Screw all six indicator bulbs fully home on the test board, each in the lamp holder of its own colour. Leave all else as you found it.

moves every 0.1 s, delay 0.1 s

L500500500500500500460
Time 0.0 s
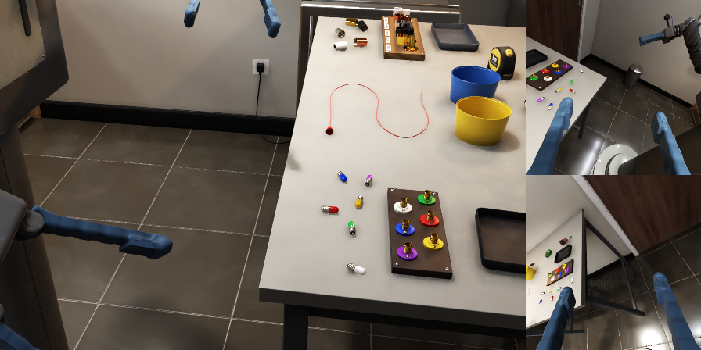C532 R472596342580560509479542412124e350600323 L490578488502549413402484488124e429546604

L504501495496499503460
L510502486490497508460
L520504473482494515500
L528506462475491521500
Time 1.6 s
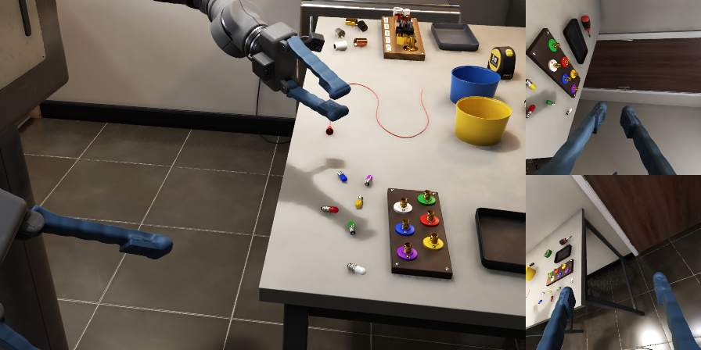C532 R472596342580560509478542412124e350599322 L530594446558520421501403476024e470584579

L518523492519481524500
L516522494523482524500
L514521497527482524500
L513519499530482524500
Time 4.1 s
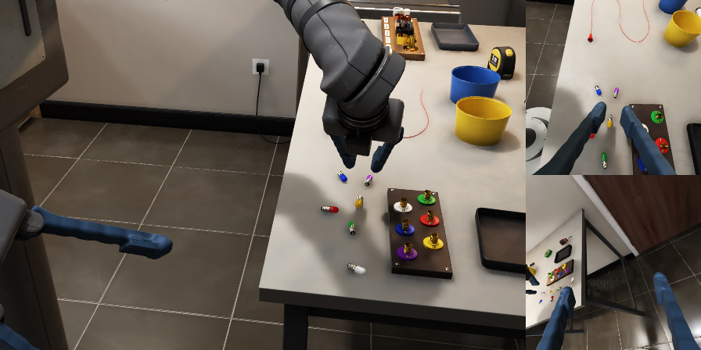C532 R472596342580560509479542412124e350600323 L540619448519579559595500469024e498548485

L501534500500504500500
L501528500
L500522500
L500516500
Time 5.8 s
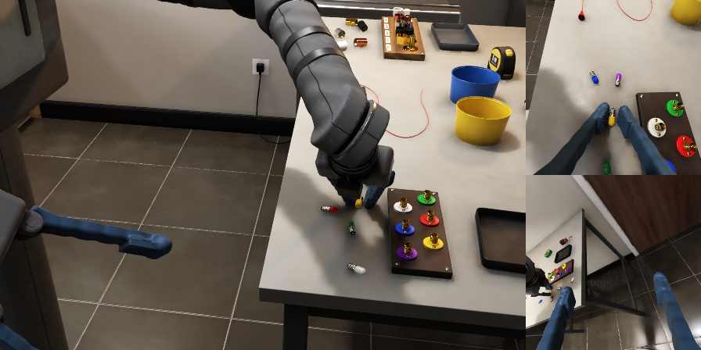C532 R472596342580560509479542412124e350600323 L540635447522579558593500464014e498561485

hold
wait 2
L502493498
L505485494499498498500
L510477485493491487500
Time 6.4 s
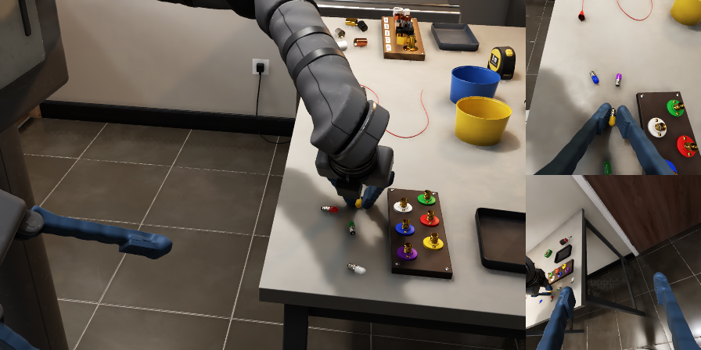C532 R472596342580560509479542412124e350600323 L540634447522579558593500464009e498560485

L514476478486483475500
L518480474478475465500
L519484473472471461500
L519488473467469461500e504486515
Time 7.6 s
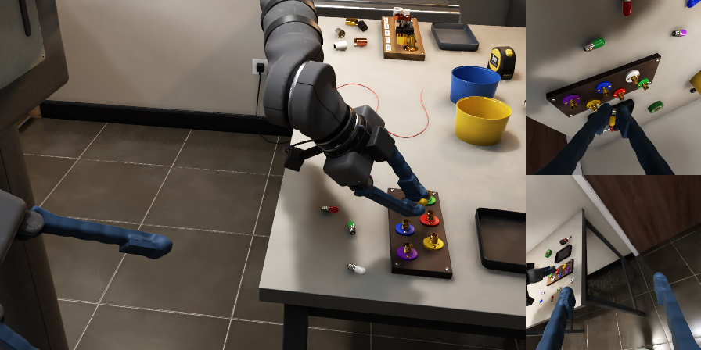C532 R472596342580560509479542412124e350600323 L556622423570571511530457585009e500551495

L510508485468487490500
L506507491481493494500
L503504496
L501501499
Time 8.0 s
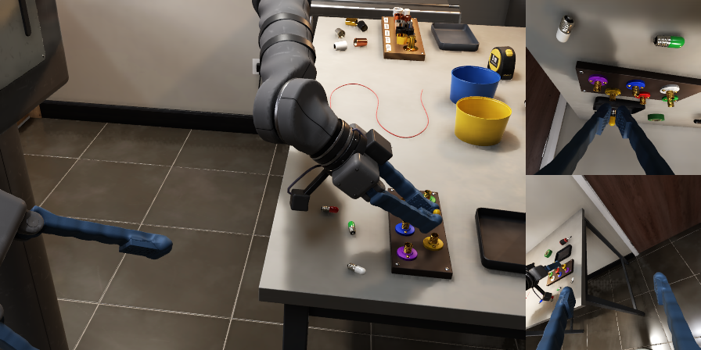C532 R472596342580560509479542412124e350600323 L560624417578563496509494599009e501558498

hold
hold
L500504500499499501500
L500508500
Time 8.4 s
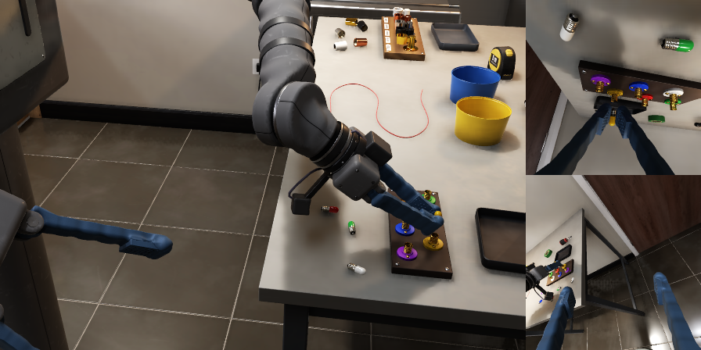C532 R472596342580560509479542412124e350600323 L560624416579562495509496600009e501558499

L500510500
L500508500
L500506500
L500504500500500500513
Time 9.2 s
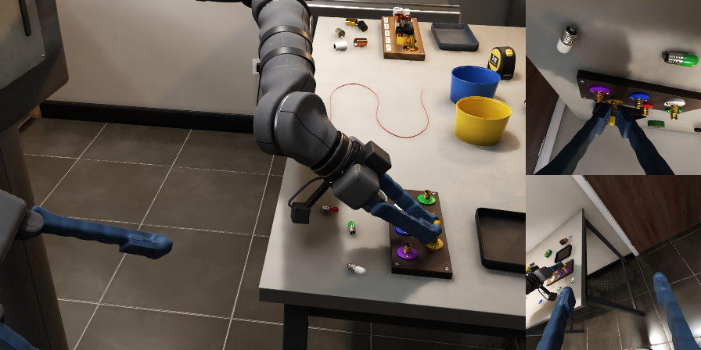C532 R472596342580560509479542412124e350600323 L560628416578562495508497600011e501561498

hold
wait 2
L501499501500500506500
L501498501500501514500
L502496500500501521500
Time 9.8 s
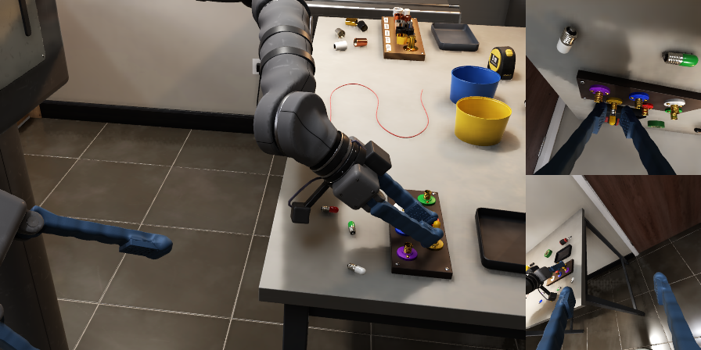C532 R472596342580560509479542412124e350600323 L560628416577564495508497600022e501561498

L501496499500502526500
L501496499499502528500
L500497499498499529500
L500499499492486529500
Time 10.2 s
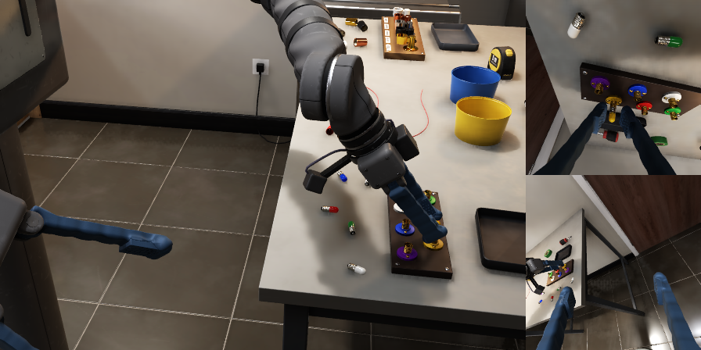C532 R472596342580560509479542412124e350600323 L561627416556582495510499599022e501558499

L500500498488472529500
L501502499487465527500
L501502500490465524500
L501502500492465520494
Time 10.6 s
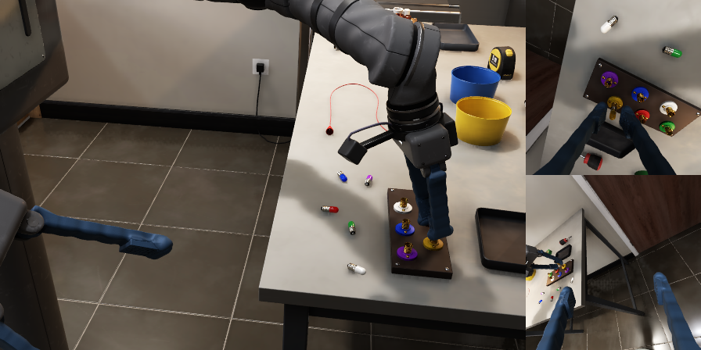C532 R472596342580560509478542412124e350599323 L561627416522597495478510597022e498559486

L500501500493457514500
L500501500494448508500
L501501500495441504500
L501500500496444503482e499494498
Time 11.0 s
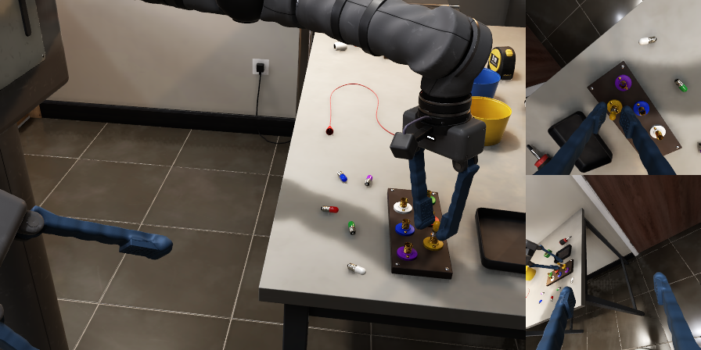C532 R472596342580560509479542412124e350599323 L561627416508599494436510576018e495560478

L501500500497461502500
hold
hold
hold
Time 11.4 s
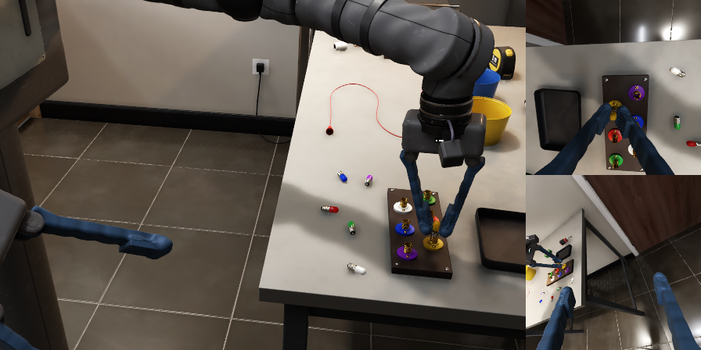C532 R472596342580560509479542412124e350600323 L561627416508600494407510534008e495558476

hold
L500499501502523498500
L500499501504546497500
L500499501506563496500
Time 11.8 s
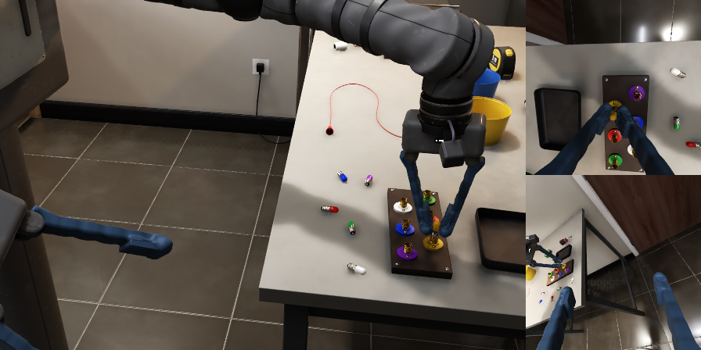C532 R472596342580560509479542412124e350600323 L561627416508599494412510546008e495559477

L500499501506568496500
L500499501506568496500
L501499500506568496500
L501499500506568496500e499500499
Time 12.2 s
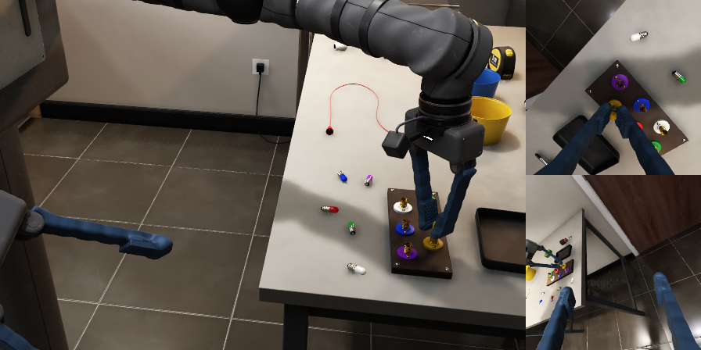C532 R472596342580560509479542412124e350600323 L561627416508599494463509593008e495560478

L501499500506569496500
L500499500506569496500
L500499500506568496500
L500499500506568496500
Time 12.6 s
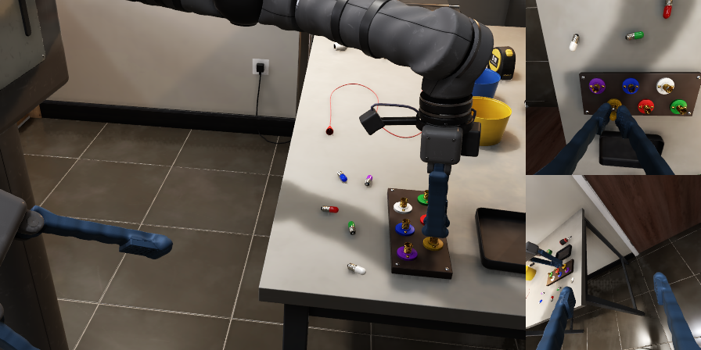C532 R472596342580560509479542412124e350600323 L561627416508600494544502590008e495561477

L500499500506568496500
L500499500506569495500
L500499499506568495500e500500501
L500499499506568496500e500499499
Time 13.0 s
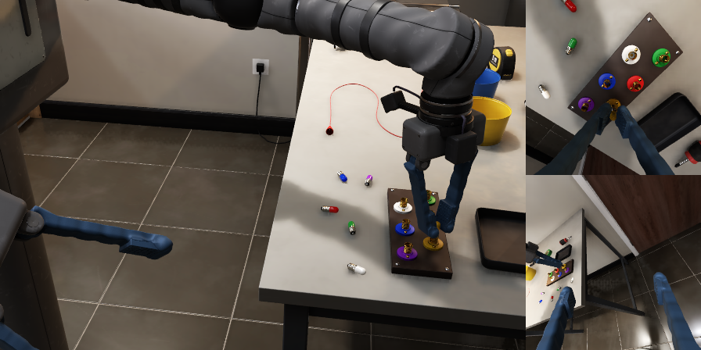C532 R472596342580560509479542412124e350600323 L561627416508599494598493518008e495563478

L500500499506568496500e499499498
L500500499506569496500
L500500499506569495500
L499500499506569495500
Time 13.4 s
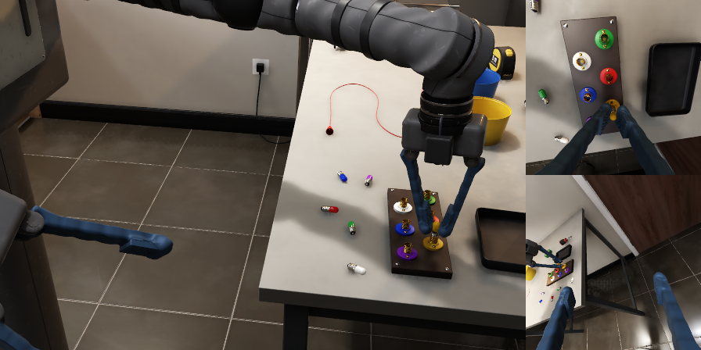C532 R472596342580560509479542412124e350600323 L561627416508600494579490440008e494562476

L499500499506568496500
L499500499506568496500
L499500499506568496500
L499500500506569496500e501500503
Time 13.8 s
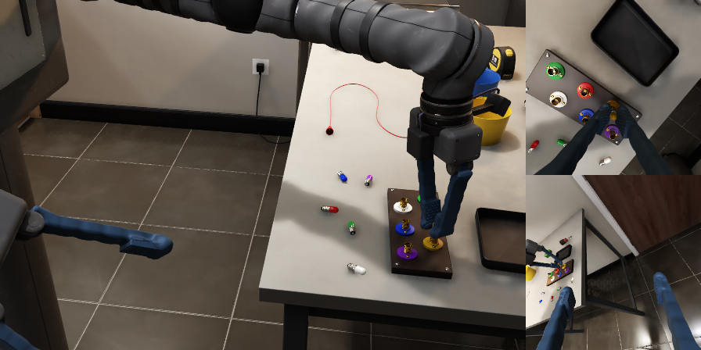C532 R472596342580560509479542412124e350600323 L561627416508599495519493402008e494563476

L499500500506569496500
L499500500506569497500
L499500500506564497510
L499500501504545498508
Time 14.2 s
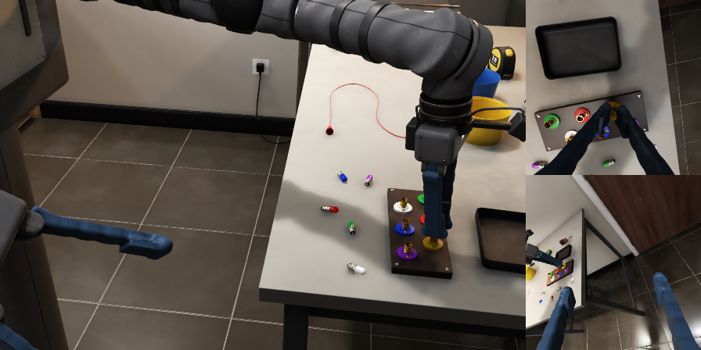C532 R472596342580560509479542412124e350600323 L561628416508599494432501426008e494564476

L499500501502523498500
hold
hold
hold
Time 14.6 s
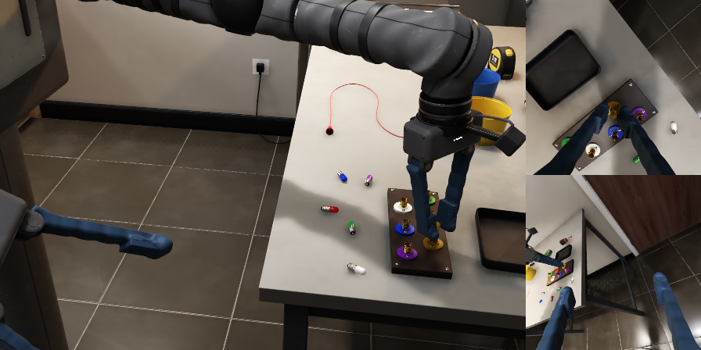C532 R472596342580560509479542412124e350600323 L561627416509599494414505450017e495565478

L500500500500496501500
L500500500498477502500
L500500499496455503500
L500500500495439503500
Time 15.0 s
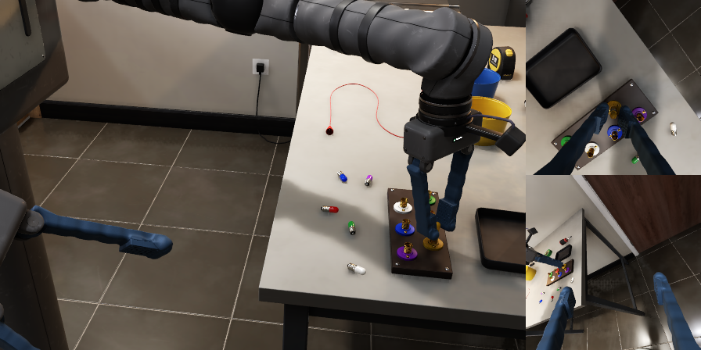C532 R472596342580560509479542412124e350600323 L561627416508599494422503438017e494564477

L500500500495433504500e501496501
L500500500494432504500
L500500500494431504500
L500500500494432504500
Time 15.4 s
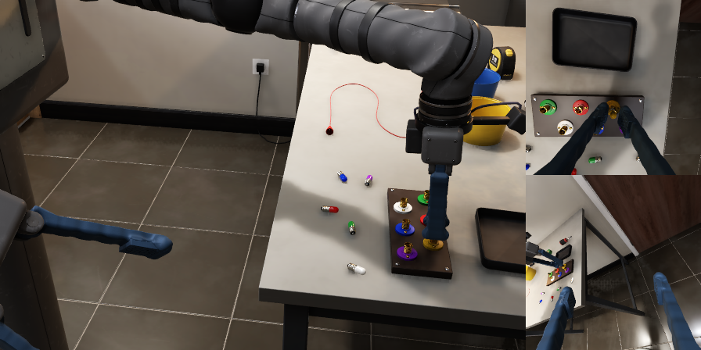C532 R472596342580560509479542412124e350600323 L561627416508599494490495401017e494563477

L500500500494432504500
L500500500494432504500
L500500500494431504500e501496501
L500500500495431504500
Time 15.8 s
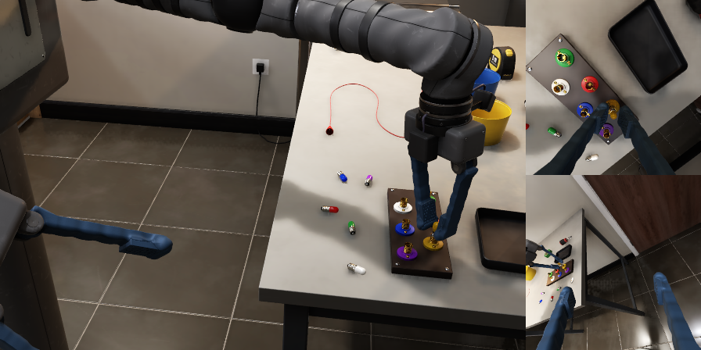C532 R472596342580560509479542412124e350600323 L561627416508599494558490419017e495563477

L500499501495432504500
L500500500494432504500
L500500500494432504500
L500500500494432504500
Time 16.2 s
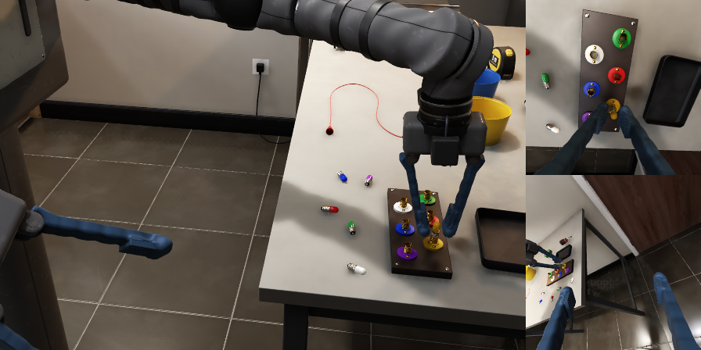C532 R472596342580560509479542412124e350600323 L561627416508599494599491489017e495562477

L499500500494432504500e501496501
L500500500494432503500e501495502
L500500500494431504500
L500500500494431504500
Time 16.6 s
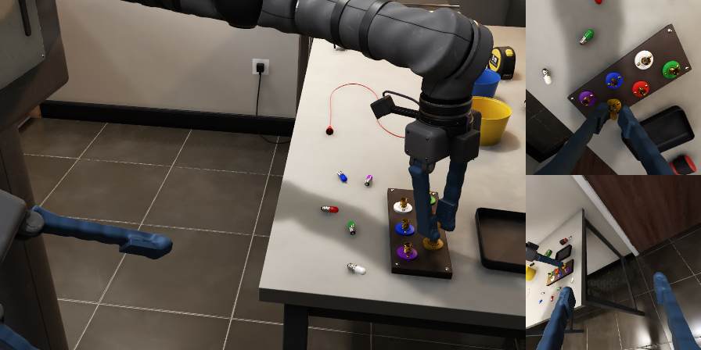C532 R472596342580560509479542412124e350600323 L561627416509599494575497566017e495561477

L500500500494432504500
L500500500494432504500
L499500500494432504500
L500500500494432504500e501495502
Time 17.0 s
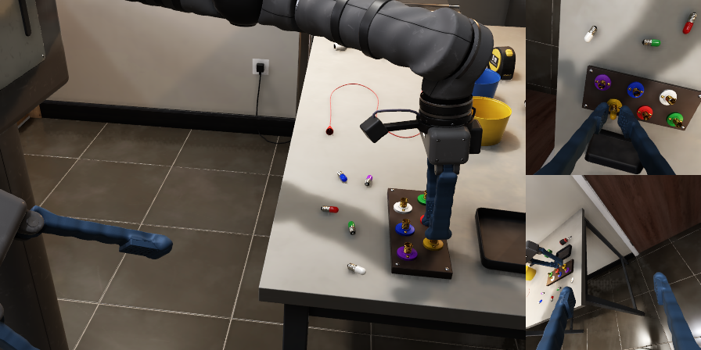C532 R472596342580560509479542412124e350600323 L561627416508599494491506599017e495561477

L500500500494432504500
L500500500494432503500
L500500500494435503500
L500500501496454502500
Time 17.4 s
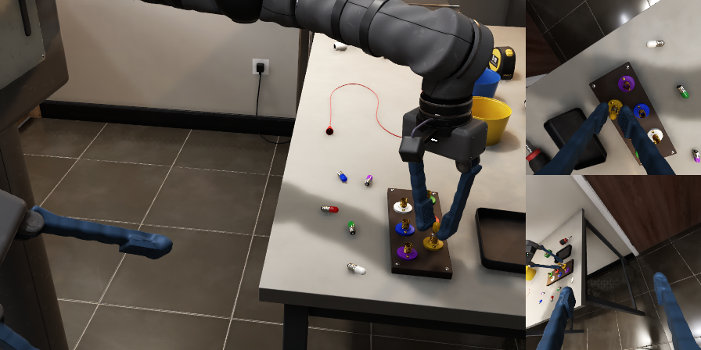C532 R472596342580560509479542412124e350600323 L561627416508599494427510568017e495559477

hold
hold
L500500500500499500484
hold
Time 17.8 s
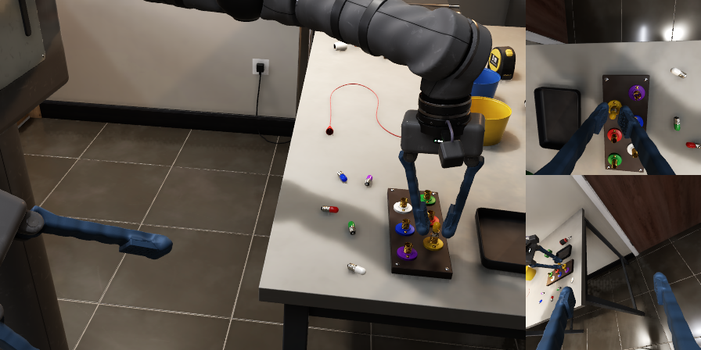C532 R472596342580560509479542412124e350600323 L561627416509599494406510534017e495559478

hold
hold
hold
hold
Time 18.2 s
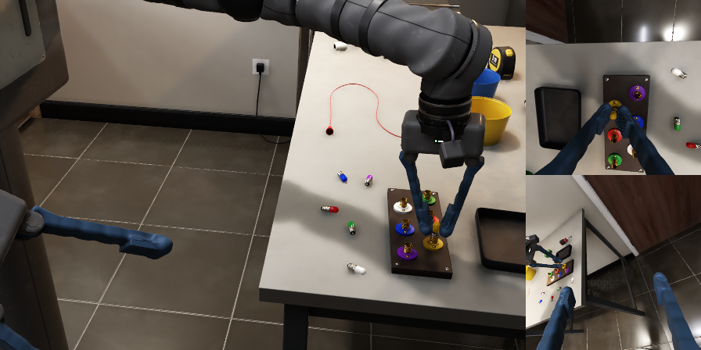C532 R472596342580560509479542412124e350600323 L561627416509599494406510533008e495559478

hold
hold
L500500500502523499500
L500500500504546498500
L500500500506564497500
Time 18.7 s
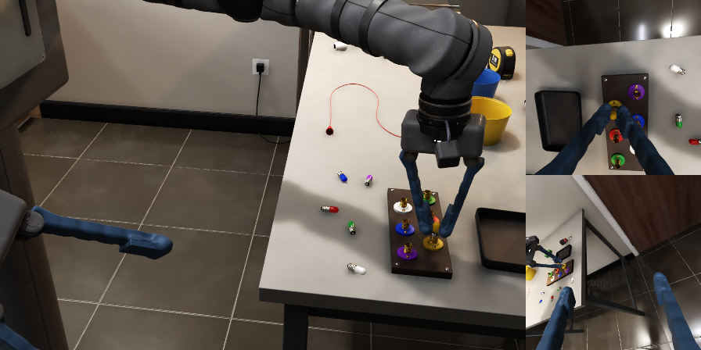C532 R472596342580560509479542412124e350600323 L561627416509599494416510554008e495560477

L500500500506567496500e500500500
L500500500506568496500
L500500500506568496500
L500500500506568496500
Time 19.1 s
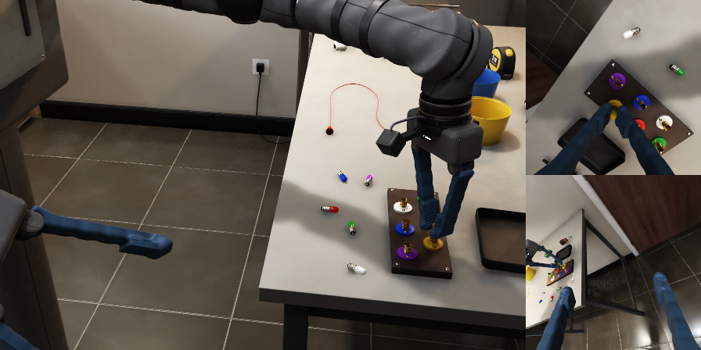C532 R472596342580560509479542412124e350600323 L561628416509599494473508596008e495560477

L500500500506568496500
L500500500506569496500
L500500500506569496500
L500500500507568496500e499500499
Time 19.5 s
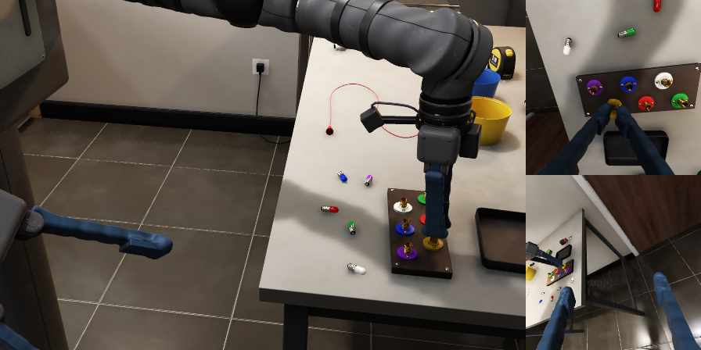C532 R472596342580560509479542412124e350600323 L561628416508599494553501585008e495561477

L500500500507568496500
L500500500507568496500
L500500500506568496500
L500500500506568496500
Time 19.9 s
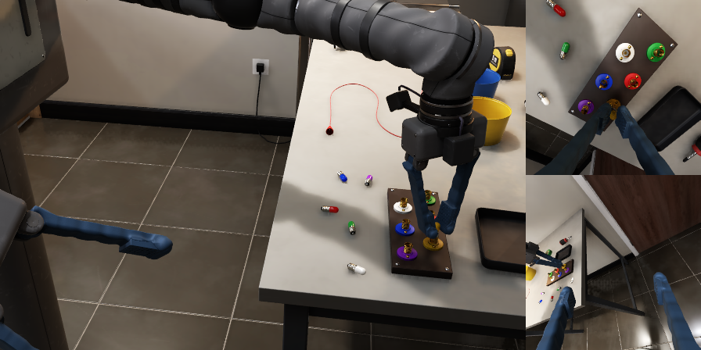C532 R472596342580560509479542412124e350600323 L561628416508600494598493518008e494562476

L500500500506569496500
L500500500506569495500
L500500500506569495500e502500504
L500500500506568496500
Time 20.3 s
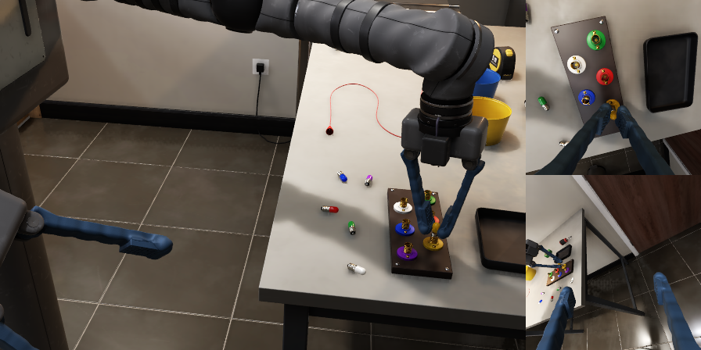C532 R472596342580560509479542412124e350600323 L561628416508600494579490440008e494563476

L500500500506568496500
L500500500506568496500
L500500500505568496500
L500500500506569496500
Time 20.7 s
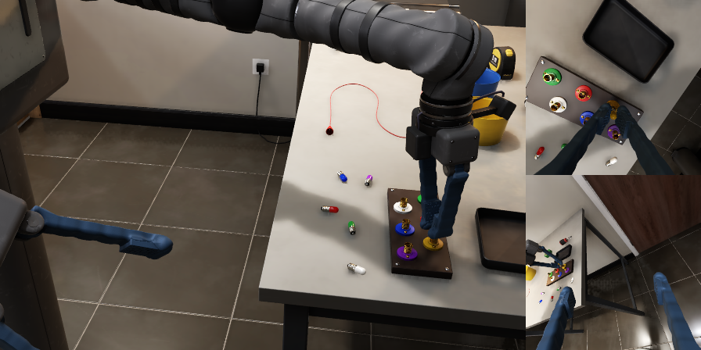C532 R472596342580560509479542412124e350600323 L561628416509599494498494400008e494564477

L499500500506569496500
L499500500506569496500
L500500500506564496510e500499501
L500500500504545498508
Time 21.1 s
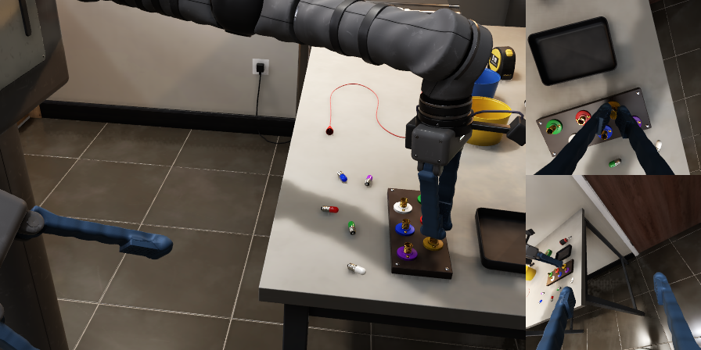C532 R472596342580560509479542412124e350600323 L561628416509599494432501427008e494565477

L500500500502523499500
hold
hold
hold
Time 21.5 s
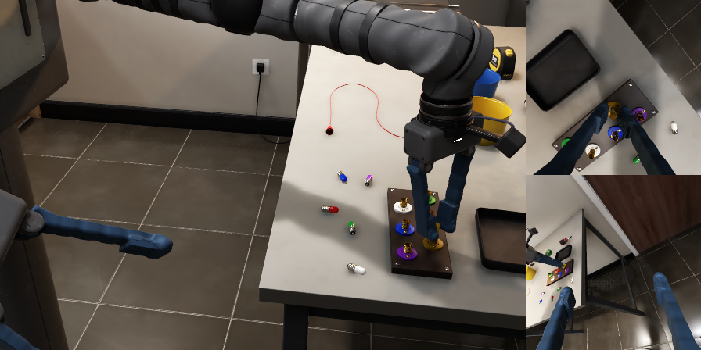C532 R472596342580560509479542412124e350600323 L561628416508599494414504450016e494564476

L500500500500496500500
L500500500498477501500
L500500500496455502500
L500500500495439503500
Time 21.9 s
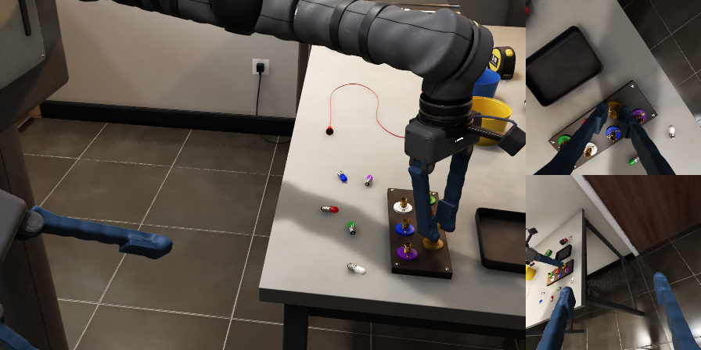C532 R472596342580560509479542412124e350600323 L561628416509599494427502431016e494564477

L500500500494433504500
L500500500494432504500
L500500500494431504500e501496501
L500500500494432504500
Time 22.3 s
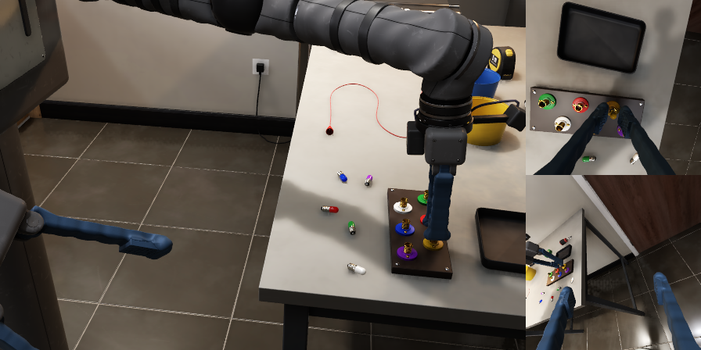C532 R472596342580560509479542412124e350600323 L561628416509599494500494400016e494564477

L500499500494432504500
L500500500494432504500
L500500500494431504500
L499500500494431504500
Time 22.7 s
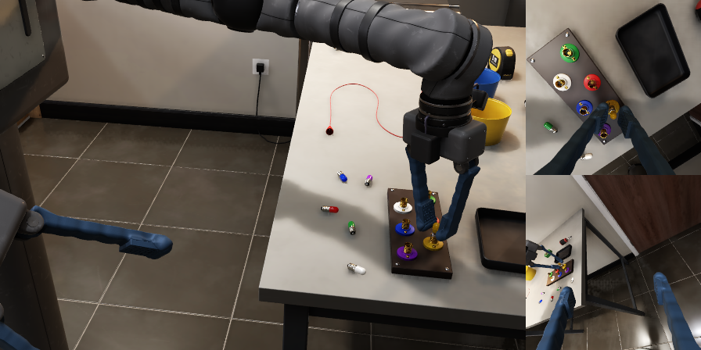C532 R472596342580560509479542412124e350600323 L561628416509599494567490426016e495563477

L499500500494432504500
L500500501494432504500e500495499
L500500500494432504500e499494498
L500500500494432504500e500494498
